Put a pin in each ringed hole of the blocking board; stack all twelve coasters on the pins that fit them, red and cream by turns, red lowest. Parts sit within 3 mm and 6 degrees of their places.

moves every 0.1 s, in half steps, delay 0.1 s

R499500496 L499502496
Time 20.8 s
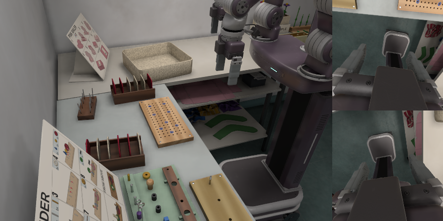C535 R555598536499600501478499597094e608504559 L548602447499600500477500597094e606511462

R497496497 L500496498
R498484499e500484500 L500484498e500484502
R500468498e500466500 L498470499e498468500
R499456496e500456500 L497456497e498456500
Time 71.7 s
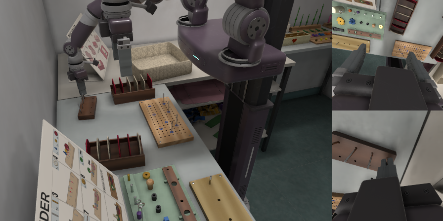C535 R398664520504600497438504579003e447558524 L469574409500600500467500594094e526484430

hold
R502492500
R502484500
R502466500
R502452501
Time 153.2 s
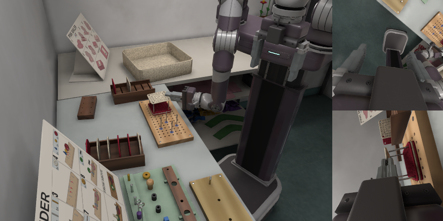C535 R497655504406506535505600497004e552584482 L566575403500600500431500572094e609483446

R502528501496500491500
R502526501495500489500
R500520502496498491500
R500512502
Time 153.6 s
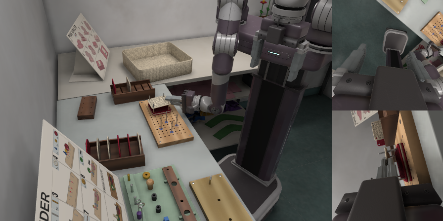C535 R497661504407511535510599495004e552586482 L566575402500600500431500572094e609483446

R500504502499500496500
hold
hold
hold
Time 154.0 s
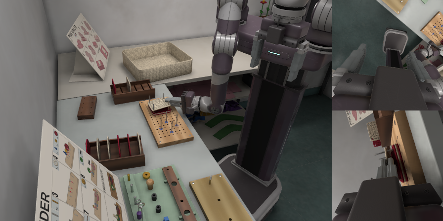C535 R497663504407515534513599494004e552586483 L566575403500600500431500572094e609483446

R501498504500500500511
hold
R508498506
R515498509
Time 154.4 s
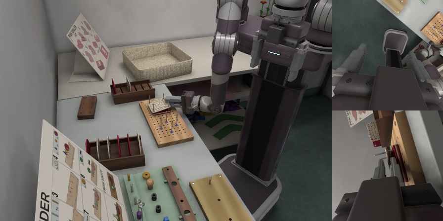C535 R497663504407515534513599494015e552586483 L566575403500600500431500572094e609483446

R528496513
R537492517
R531478515e529482501 Le500498500
R515462511500500500505
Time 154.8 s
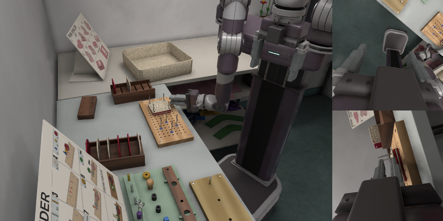C535 R503662507407515534513599494015e557585482 L566575403500600500431500572094e609483446

R495440505501500496500
R479430507505500488500
R457442511509500479500
R442464517513500472500
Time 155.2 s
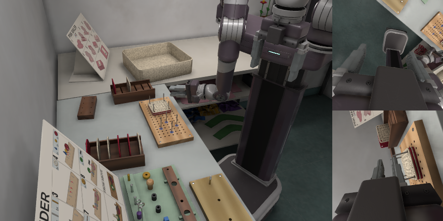C535 R502652508408518534518598495020e556573481 L566575402500600500431500572094e609483445

R435482519514498467500
R435492519516498465500
R435494519516498465500
R435494519516498465500
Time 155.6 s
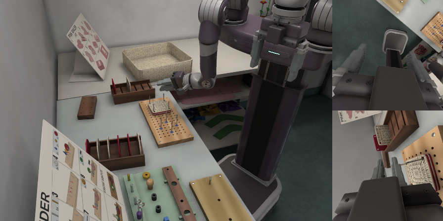C535 R490647511413535536540592505020e539558485 L566575403500600500431500572094e609483446

R435494519513498464500
R437494518513498464500
R438494518513498464500
R437492518513498464500
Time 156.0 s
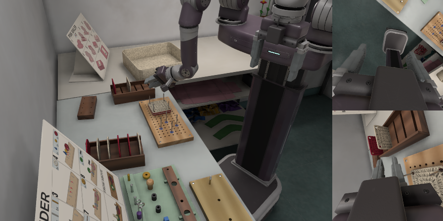C535 R474646515426554540564575516020e523547494 L566575403500600500431500572094e609483446

R438492518513498464500
R438492518513498464500
R438492518513498464500
R438492518514496465500
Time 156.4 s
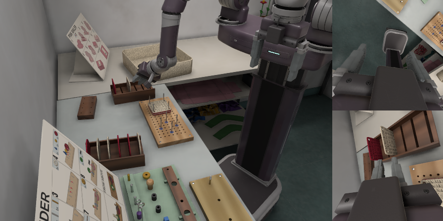C535 R461645519442567546581554524020e512540501 L566575403500600500431500572094e609483446

R438492518516496465500
R438490518515498463500
R440490517515498463500
R439488520514496465500
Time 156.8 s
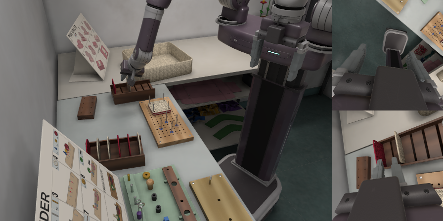C535 R450644523457574552590532529020e502539505 L566575403500600500431500572094e609483446

R443490519514496465500
R450490515513496470500
R466492511509498477500
R481494507505498488500
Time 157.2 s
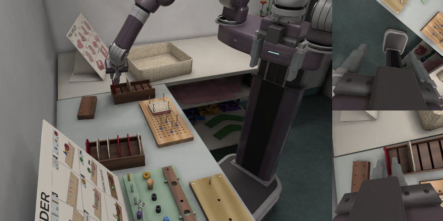C535 R437643526476577559595506532020e495546508 L566575403500600500431500572094e609483446

hold
hold
R502496500500500500500
hold
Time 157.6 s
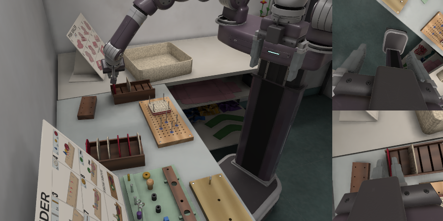C535 R435642527479577561595500532020e494549509 L566575403500600500431500572094e609483446

hold
hold
hold
R504496501
R506496499
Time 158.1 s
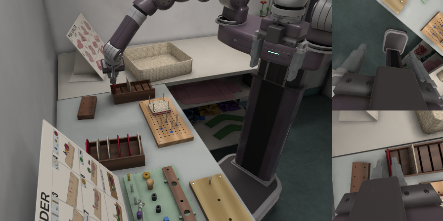C535 R435642527480577561595499532020e493550509 L566575403500600500431500572094e609483446

hold
hold
hold
R502502501
R501508504
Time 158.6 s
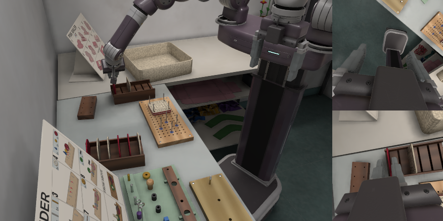C535 R435642527480577561595499532020e494549508 L566575403500600500431500572094e609483446

R500524508
R499538513
R498546515
R498544515
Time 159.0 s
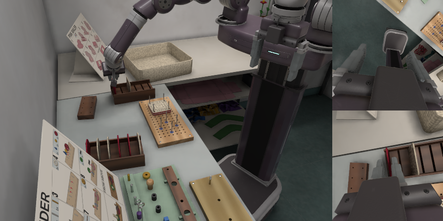C535 R435646528480577561595499532020e493554509 L566575403500600500431500572094e609483446

R501530510
R501516504
hold
hold
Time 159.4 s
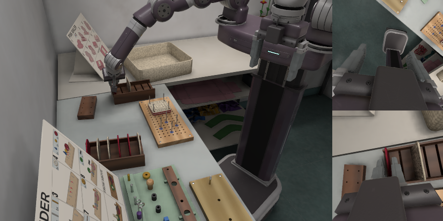C535 R434654531480577561595499532020e493561511 L566575403500600500431500572094e609483446

hold
R502498501500500500480
hold
hold
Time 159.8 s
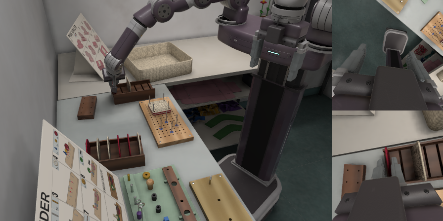C535 R434654530480577561595499532019e493562511 L566575403500600500431500572094e609483446

hold
R504496501
R502488501
R502474500
R502446500
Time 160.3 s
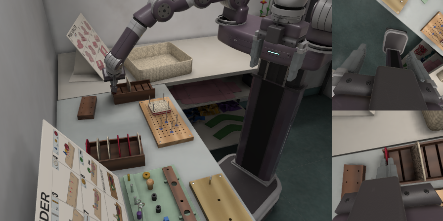C535 R434654531480577561595499532004e493561511 L566575403500600500431500572094e609483446

R504418499
R504404501
R504404501499500502500
R514432497498502509500
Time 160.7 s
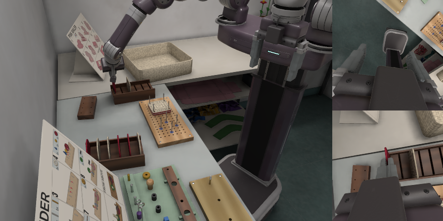C535 R434640530479577561595500533004e493547511 L566575403500600500431500572094e609483446

R525464492496502516500
R540494486492502525500
R553510480489502532500
R561518478489502536500
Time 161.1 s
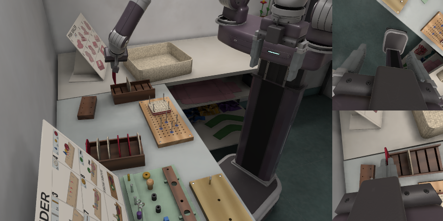C535 R438631529471576558594512532004e497534510 L566575403500600500431500572094e609483446

R560520476487500536500
R560520476485500539500
R558520477485502539500
R558518477485502539500
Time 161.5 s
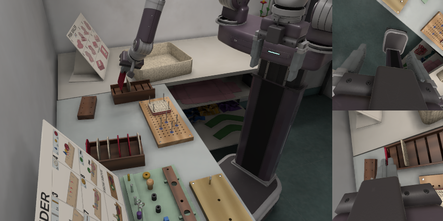C535 R450635524451571551587538530004e504531506 L566575403500600500431500572094e609483446

R556516477487502538500
R558516477487500538500
R558516477487500538500
R559518479485502539500
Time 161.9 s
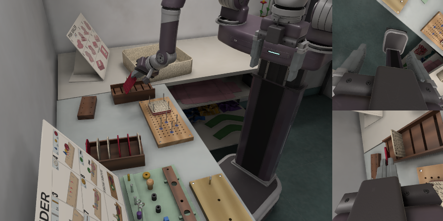C535 R461639518434560545573563525004e513537500 L566575403500600500431500572094e609483446

R559516479485502539500
R561516478487500538500
R560516476487500538500
R559516479487500538500
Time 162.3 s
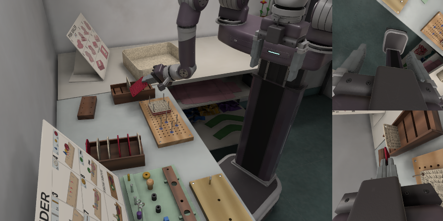C535 R474643513419544540553583517004e523549491 L566575403500600500431500572094e609483446

R561514478487500538500
R561514478485500539500
R559516479487500538500
R559518479487500536500
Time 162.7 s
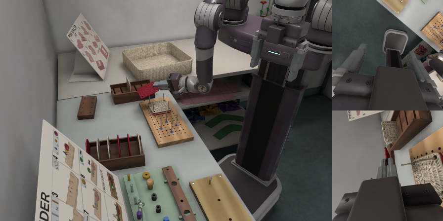C535 R484646509411526537532594509004e537564483 L566575403500600500431500572094e609483446

R555522482488500532500
R540522488491500523500
R521520495495502514500
R508512498
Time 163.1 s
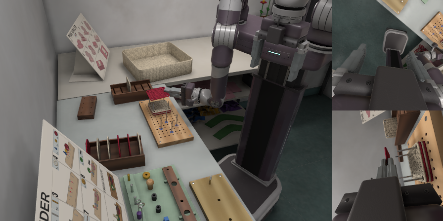C535 R497651504406505535505600500004e551579480 L566575402500600500431500572094e609483446

hold
hold
hold
R500500502
hold
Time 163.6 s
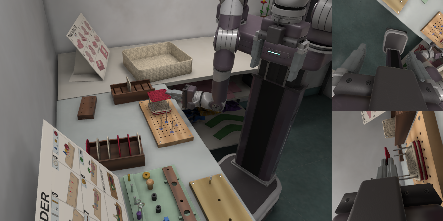C535 R498652504407503536503600499004e552582481 L566575402500600500431500572094e609483446

hold
R500502502498498499500
R499506502
R498508500498498499500
R500514500497498497500
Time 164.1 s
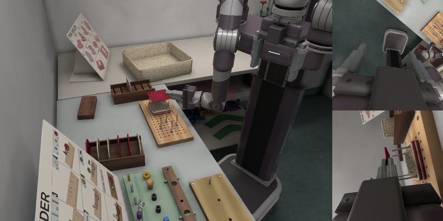C535 R498653504406504535504600498004e552582481 L566575402500600500431500572094e609483446

R500520502
R500526502499500496500
R500530502498500490500
R500530502495500489500
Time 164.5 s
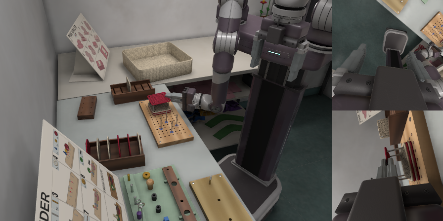C535 R497657504406507534506600497004e552585482 L566575402500600500431500572094e609483446

R501522504495500489500
R500510502
R500502502499500496500
hold
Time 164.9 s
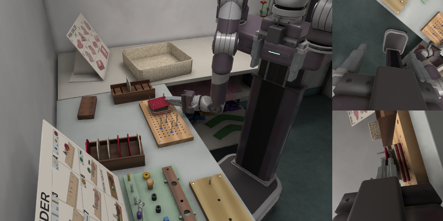C535 R497662504407514534513599495004e552585482 L566575402500600500431500572094e609483446

hold
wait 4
R499500502
hold
hold
